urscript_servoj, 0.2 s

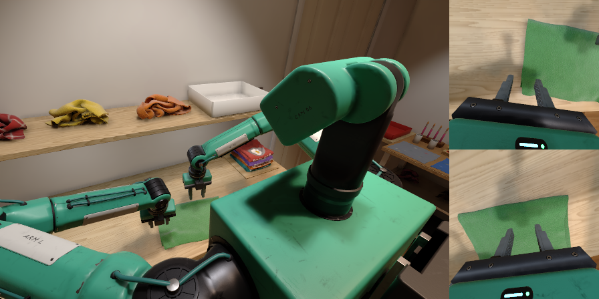R joints 98 19 -118 96 -90 64 -90, 585 -51 88, 8 -3 -100, -24 -97 1, 43. L joints 88 42 -108 122 60 -68 73, 517 139 95, 30 -8 -95, -25 -97 0, 43. Torso joints 634. Base. Camera -68 298 757, 70 -51 -51, -56 -83 7
servoj([1.7112, 0.3252, -2.0641, 1.6733, -1.5757, 1.1173, -1.5624]) # right
rq_move(155) # right
servoj([1.5394, 0.7323, -1.8897, 2.1277, 1.0443, -1.1857, 1.2785]) # left
rq_move(155) # left
set_torso([0.634])
set_base([0.000, 0.000, 0.0000])

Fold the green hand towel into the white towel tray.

servoj([1.6696, 0.3038, -2.0279, 1.5545, -1.4686, 1.1517, -1.6915]) # right
rq_move(146) # right
servoj([1.5080, 0.6725, -1.8799, 2.1813, 0.9787, -1.2393, 1.4056]) # left
rq_move(145) # left
set_base([0.000, 0.000, -0.0001])
